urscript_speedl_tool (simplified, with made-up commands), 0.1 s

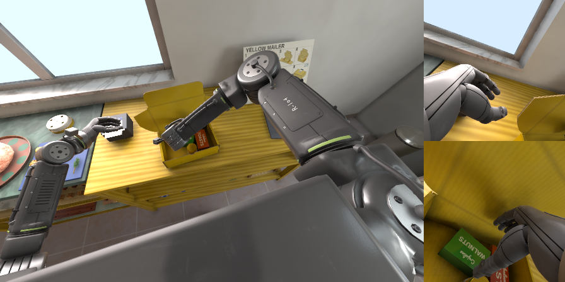R -131 533 374, 0 98 17, -4 -17 98, 75, tips 12 -5 105, 17 84 105, 3 83 105, -10 84 102, -23 81 89. L -371 445 353, 75 47 46, 52 0 -85, 22, tips 13 -22 105, 18 -57 105, 3 -57 105, -11 -57 102, -23 -59 92. Base. Head -17 58. Camera 632, 0 85 53, 100 0 0

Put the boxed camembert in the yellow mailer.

right: speedl(in_tool([-0.207, 0.019, -0.008, 0.17, 0.01, 0.01]), a=5)
right: rq_move(0)
right: set_thumb([0.000, 0.000, 0.000])
right: set_index([0.000, 0.011, -0.002])
right: set_middle([0.000, 0.000, 0.000])
right: set_ring([0.000, 0.000, 0.000])
right: set_little([0.000, 0.000, 0.000])
left: speedl(in_tool([0.000, 0.000, 0.000, 0.00, 0.00, 0.00]), a=5)
left: rq_move(185)
left: set_thumb([0.000, 0.000, 0.000])
left: set_index([0.000, 0.000, 0.000])
left: set_middle([0.000, 0.000, 0.000])
left: set_ring([0.000, 0.000, 0.000])
left: set_little([0.000, 0.000, 0.000])
set_base([0.000, 0.000, 0.00])
set_head([0.00, 0.00])
